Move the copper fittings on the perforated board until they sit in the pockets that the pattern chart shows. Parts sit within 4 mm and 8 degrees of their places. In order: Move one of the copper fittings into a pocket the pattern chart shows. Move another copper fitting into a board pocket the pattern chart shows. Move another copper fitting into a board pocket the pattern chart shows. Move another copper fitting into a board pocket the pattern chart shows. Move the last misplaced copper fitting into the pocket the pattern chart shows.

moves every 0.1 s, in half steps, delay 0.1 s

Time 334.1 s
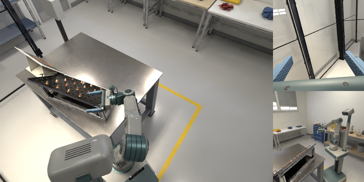C554 R430698375401507491491509599110e496660300

hold
R499500502
R497498509497500497500
R493496521491502488500
R489494537485504482500
R485490550479508476500e466488524
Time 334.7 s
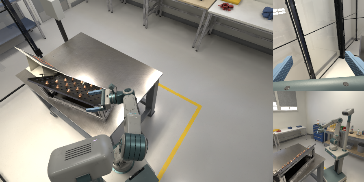C554 R429698377401510491492512599110e495659301

R479488565474512472500e457486532
R473484577471516467500e453486538
R468480584470520466500e454488547
R464476591467524467500e452490553
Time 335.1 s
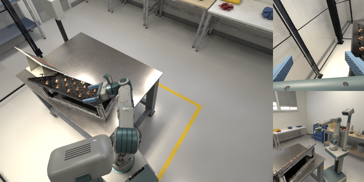C554 R426696389404527495503529596110e487657307

R460474594466528471500e454494558
R458470595467532473500e457496561
R459468594467532478500e462498561
R458468589472534484500
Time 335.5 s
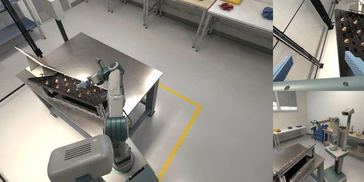C554 R418691408412547502527547584110e478655319

R461470582474532489500
R465472570477530492500
R472474560482526496500
R477478547487520500500
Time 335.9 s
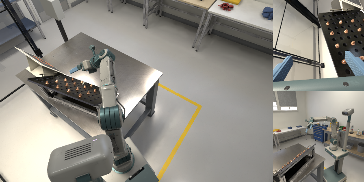C554 R411685425418556511548558565110e472656331

R485484531491514501500
R492492516496508501500e502502511
R498498506498504499500
R501498503
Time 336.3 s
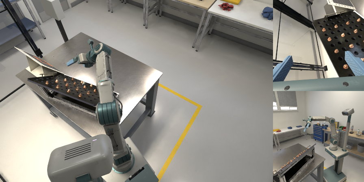C554 R407681432420557515555562556110e469657336

hold
R498500499
hold
B497500497
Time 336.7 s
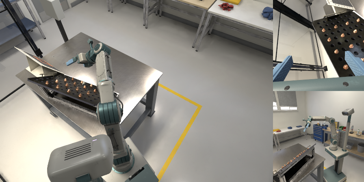C554 R407681432420558515556562555110e470657336

B490500491
B480500481
B471501471
R505498497 B461501461
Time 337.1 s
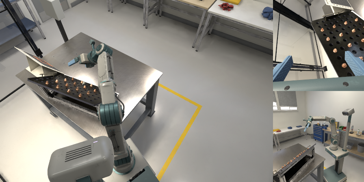C554 R411681431420558517557562554110e472657334

B453502454
R504500499 B445503448
B439503441
B434504437
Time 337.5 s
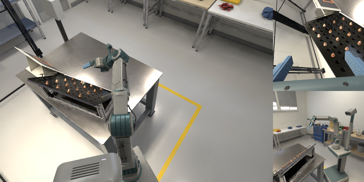C554 R437681424423558527563562547110e485657320

R500498498 B429504434
B426505429
B424505429
B425505428
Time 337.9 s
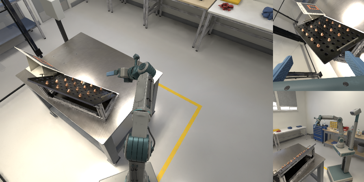C554 R474681406429558540570562534110e502657295

B425505430
B428505432
B431505434
B436504440
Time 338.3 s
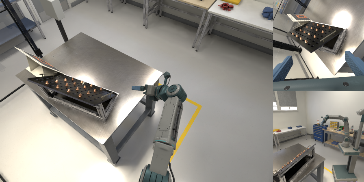C554 R509681380438558554576562520110e514657266

B441503446
B448503453
B456502459
R499502503 B465502467
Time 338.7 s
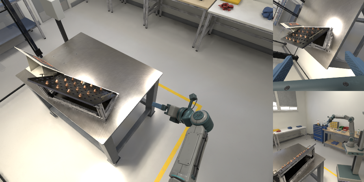C554 R533681354448557563578562507110e520657241

R497502503 B475501478
B485501486
R497500503
B504501493
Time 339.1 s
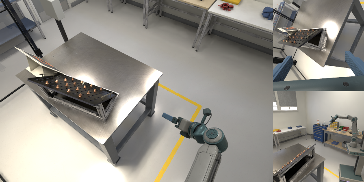C554 R542681341453557567578562502110e521657229

B515501485
B526500472
B536499459
R504502505 B545498448
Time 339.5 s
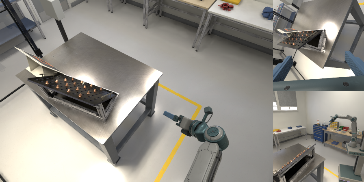C554 R545681345454558568578562500110e522657233

R505502502 B553497443
B560496437
B566496432
B570495428
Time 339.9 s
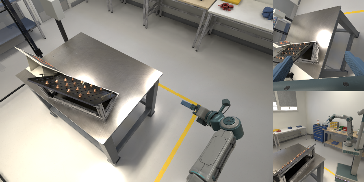C554 R570681358464558574577562489110e531657251

B573494426
B575494424
B576494427
B574494429
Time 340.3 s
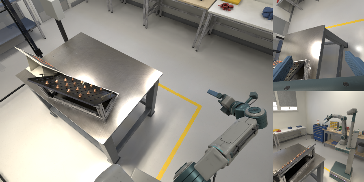C554 R607681371480558579574562473110e547657274

B570494432
B565495438
B559496446
B552497453
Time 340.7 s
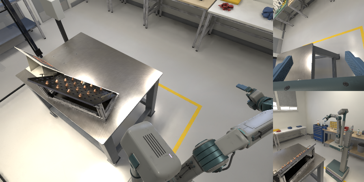C554 R645681377495558582567562460110e567657293

B544497460
B535498469
R496498498 B525498479
B514499490
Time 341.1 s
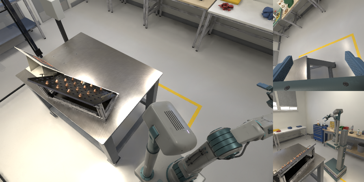C554 R670681377505558582561562452110e582657303

R495498502 B505499498
B504499507
B508499517
B515499529
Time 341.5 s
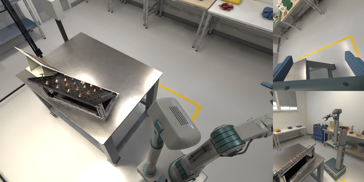C554 R673681379506558582561562451110e585657306

R503502504 B521500541
B526500553
R499500502 B530501564
R498502503 B534502574
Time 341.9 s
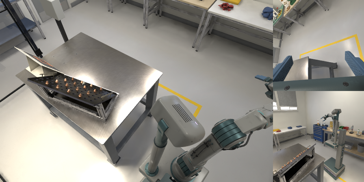C554 R670681394499558582565562457110e589657313

B538502583
R498500503 B541503587
B543504592
B545504596
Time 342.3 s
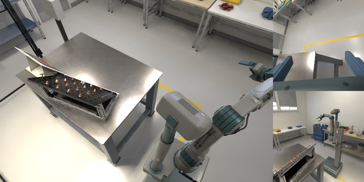C554 R658681424484558580572562470110e593657329

B546505595
B546505594
B546505593
B545505588
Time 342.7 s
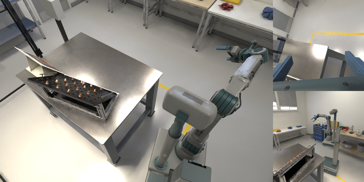C554 R633681458464558573577562489110e595657350

B543504583
B539504577
B536504570
B533503563
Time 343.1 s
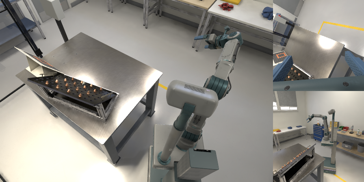C554 R604681484448558563578562507110e591657370

B529503552
R502500499 B523502541
R503498497 B518502532
R504498497 B512502522
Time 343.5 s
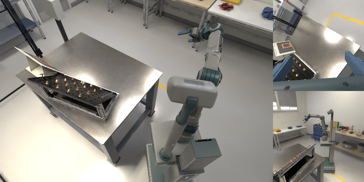C554 R580681498439558554576562519110e586657383

B507502513
R504500499
hold
hold
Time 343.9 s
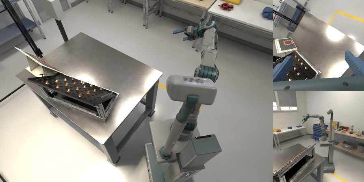C554 R574681501436558551575562522110e584657387

hold
hold
B501500503
B505500510
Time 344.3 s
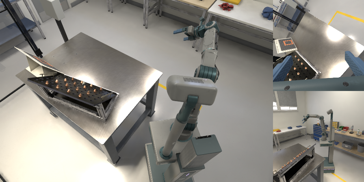C554 R574681500437558551575562522110e584657387

B512500522
B519501535
B525501543
R496500502 B530501551
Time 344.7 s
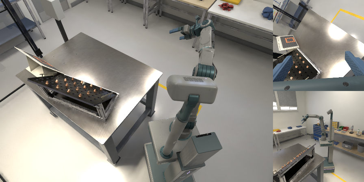C554 R565681503433557547573562527110e582657391

R498500500 B534501558
B538502568
R498500500 B541502576
B543503582
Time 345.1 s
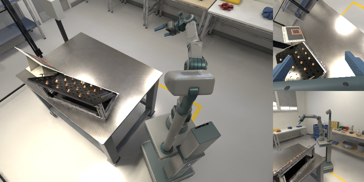C554 R537681512426558536568563539110e573657403

R498500500 B544503584
B544503586
B543503582
B541503580
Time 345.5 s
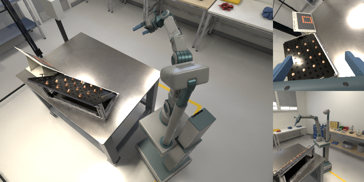C554 R497681514420558518557562553110e557657417

B539503575
B535503568
B531502558
B525502547
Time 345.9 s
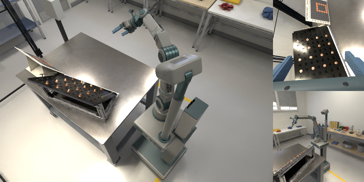C554 R461681508418558500544562564110e541657425

B520501535
B513501525
R504500501 B507501513
hold
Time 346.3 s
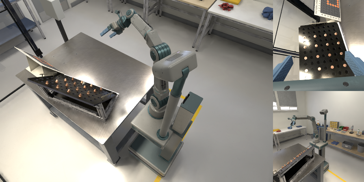C554 R443681502419558491537562569110e532657429

R504498501
hold
R499500502
hold
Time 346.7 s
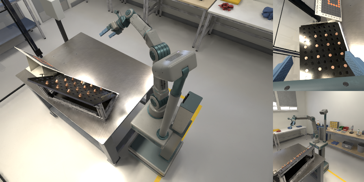C554 R443681502419558491537562569110e531657429

hold
hold
hold
hold
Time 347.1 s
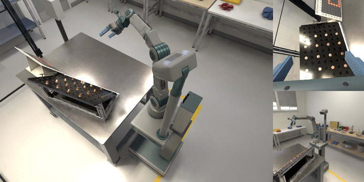C554 R443681502419558491536562569110e531657429

hold
R492510487500500500495 B500500500
R482524471498498499485
R469540449497496498500
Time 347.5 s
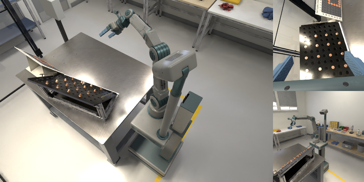C554 R442682501419558490536562569105e531657429

R460550437497496498489
R456558429497494498500
R454560425497494498489
R452562424497494498500
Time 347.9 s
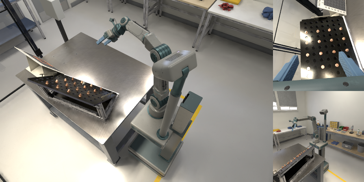C554 R435691490420558487535564569084e532656425

R453562422497494498489
R453562422497494498500
R454562425498496496489
R452562424496496495500
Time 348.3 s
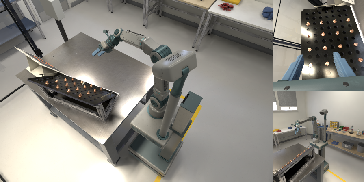C554 R425704474421559482533565569062e532656422

R452562421495494496489
R452562424497494498500
R452562424497494498494
R452560424
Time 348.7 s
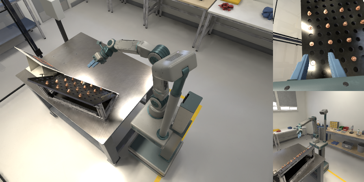C554 R415716459424561478532565568040e529656423

R452562424498498499500
R454562425498498499500
R457564425
R460564430
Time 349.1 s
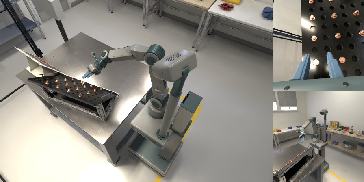C554 R405729444425561475532566568034e523657425

R468564433
R477554448
R483542462
R490524480
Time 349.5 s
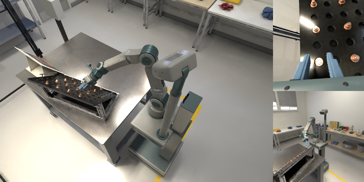C554 R398741431425562475532566568034e515659427

R496514489
hold
hold
R500500500
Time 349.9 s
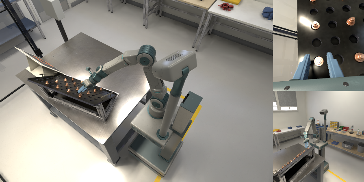C554 R396745428425562475532566568034e513660427

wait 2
R496508492
R492518484
R490520483
R494516488499500502500
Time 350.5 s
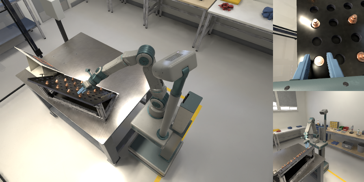C554 R395747426425562475532566568034e511661428

hold
R500504497
hold
hold
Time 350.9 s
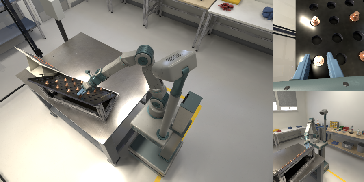C554 R395749424425561475531567568034e510661429

hold
R502498501500500500466
hold
hold
R500500500
